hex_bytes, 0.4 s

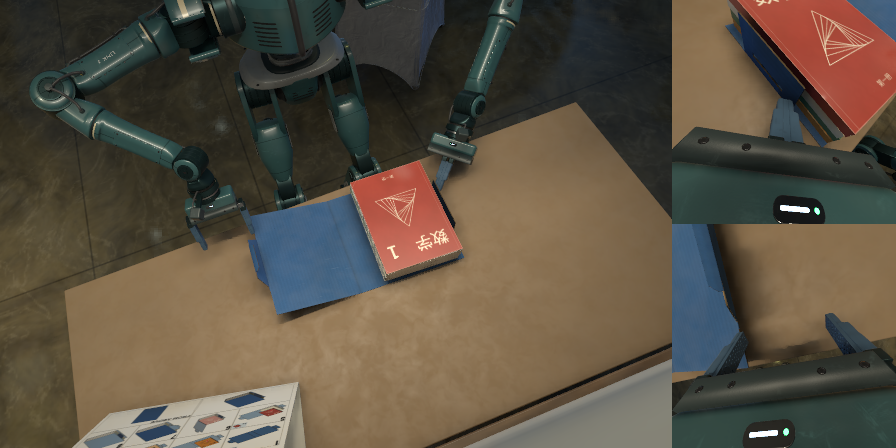R -357 1018 503, 16 90 -41, -95 3 -31, 109. L 165 1057 642, -37 58 -73, -89 1 46, 0. Base. Camera 1878, -8 89 46, 100 9 0

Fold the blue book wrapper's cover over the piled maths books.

94B5B056CA1680090E00E7F87FD803800800800FED800800800
